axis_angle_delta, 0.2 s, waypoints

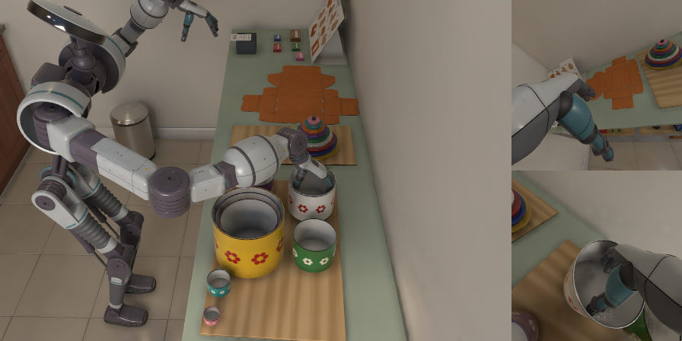R 871 -148 119, -24 -1 -97, 97 7 -24, 102, tips 18 11 155, 29 146 142, 7 123 151. L 404 555 370, 0 0 -100, -92 -38 0, 119, tips 21 14 152, 30 -130 154, 6 -130 154. Base. Camera 796 -1473 1373, -6 75 -66, 100 6 -2

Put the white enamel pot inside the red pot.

right position: 0.0 0.1 1.1; rotation: -0.36 -0.76 0.54 0.1; gripper: 11.9; thumb: 1.3 -6.5 -3.3; index: 0.2 0.8 -0.4; middle: -0.5 4.6 -2.4
left position: 0.0 0.0 0.0
